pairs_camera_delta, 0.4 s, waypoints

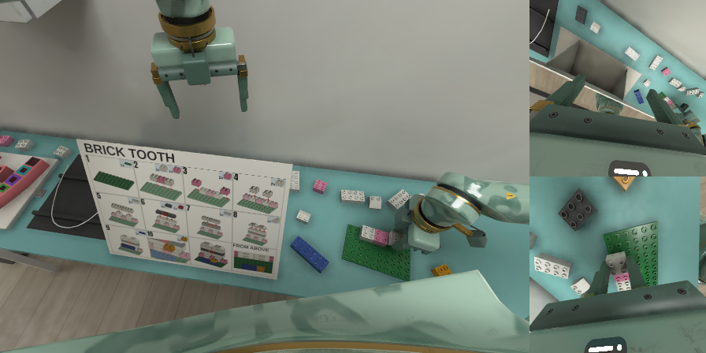R 324 149 588, -1 54 84, -33 79 -51, 30. L -98 -124 432, 0 54 84, 99 -13 8, 110. Base. Head -9 57. Camera 622, 0 -54 -84

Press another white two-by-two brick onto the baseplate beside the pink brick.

R: position x=-1 y=+8 z=+13 rotation rx=+0.1 ry=+0.0 rz=+0.0 grip=-10 | L: position x=+0 y=+0 z=+0
